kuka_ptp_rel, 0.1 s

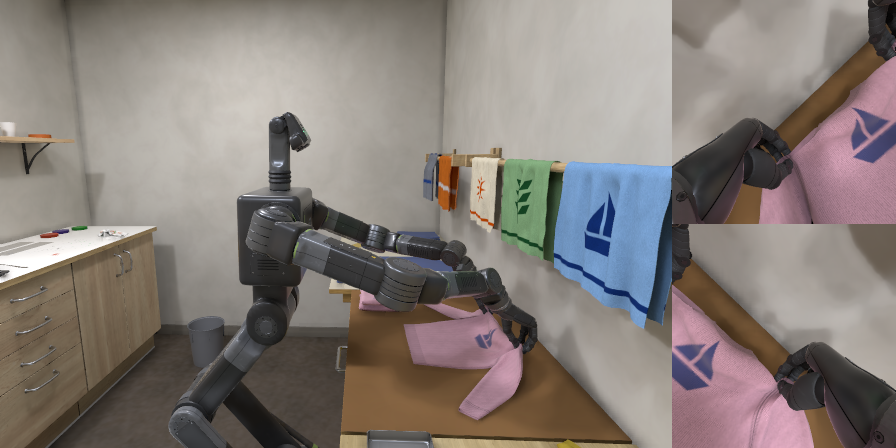R joints 73 19 -86 61 -131 48 -136, 662 -94 860, 4 1 -100, 98 17 4, 0, tips 15 49 121, 24 57 125, 4 58 126, -13 52 122, -28 54 109. L joints 63 25 -66 66 42 -54 33, 655 150 860, 4 -1 -100, -98 17 -4, 0, tips 16 -43 122, 21 -59 125, 4 -59 124, -13 -55 122, -28 -57 109. Torso joints 323. Base. Camera 238 -1155 1390, -6 98 -18, 100 6 -1

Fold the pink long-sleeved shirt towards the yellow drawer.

R: PTP_REL {A1 0.56, A2 1.44, A3 0.11, A4 3.07, A5 -1.09, A6 1.06, A7 1.60}
L: PTP_REL {A1 0.94, A2 1.01, A3 -1.03, A4 2.16, A5 -0.08, A6 -0.58, A7 1.67}
L: GRIP(0.0)
